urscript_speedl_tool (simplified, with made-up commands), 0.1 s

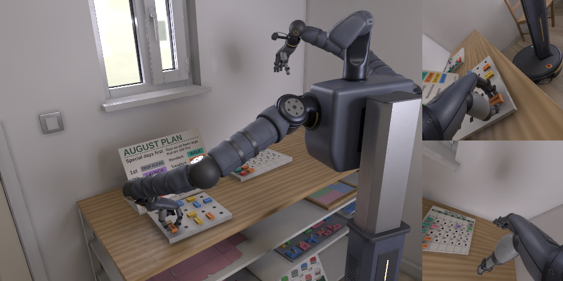R 334 229 1572, 0 100 0, -29 0 96, 96, tips 15 -12 123, 21 106 124, 4 106 125, -13 107 122, -28 104 102. L -187 693 1002, 6 100 3, -85 7 -52, 17, tips 15 -30 124, 24 -62 125, 7 -62 125, -10 -40 60, -21 -40 55. Base. Camera 745, -2 34 94, 100 6 0

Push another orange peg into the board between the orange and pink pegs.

right: speedl(in_tool([0.000, 0.000, 0.000, 0.00, 0.00, 0.00]), a=5)
right: rq_move(0)
right: set_thumb([0.000, 0.000, 0.000])
right: set_index([0.000, 0.000, 0.000])
right: set_middle([0.000, 0.000, 0.000])
right: set_ring([0.000, 0.000, 0.000])
right: set_little([0.000, 0.000, 0.000])
left: speedl(in_tool([-0.039, -0.050, -0.073, 0.00, -0.02, -0.17]), a=5)
left: rq_move(250)
left: set_thumb([-0.001, 0.022, 0.012])
left: set_index([0.002, -0.008, 0.009])
left: set_middle([0.001, -0.024, 0.015])
left: set_ring([0.000, -0.010, -0.009])
left: set_little([-0.003, -0.011, -0.007])
set_base([0.000, 0.000, 0.00])
